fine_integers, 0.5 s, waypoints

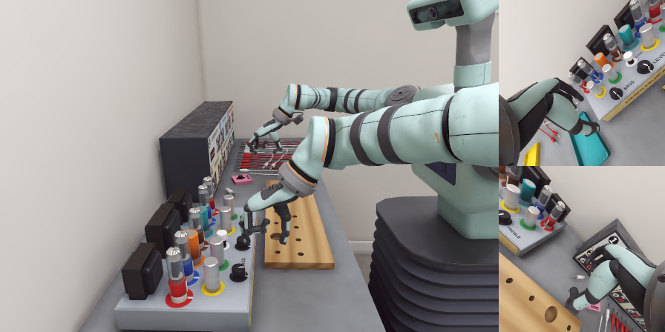R 500 -233 181, 1 0 -100, 100 0 1, 33, tips 12 8 92, 12 71 93, 6 36 62. L 501 244 183, 0 0 -100, -100 0 0, 33, tips 13 -8 104, 13 -70 105, 6 -37 62. Base. Camera 498 717 494, 5 -94 -35, -100 -4 -3
49961,-23341,18141,22129,22224,50,3275,1250,818,9169,1235,7066,9280,550,3640,6236,50145,24354,18250,-22186,22222,73,3293,1261,-810,10445,1250,-7036,10519,560,-3690,6226,0,0,0

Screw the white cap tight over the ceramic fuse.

done
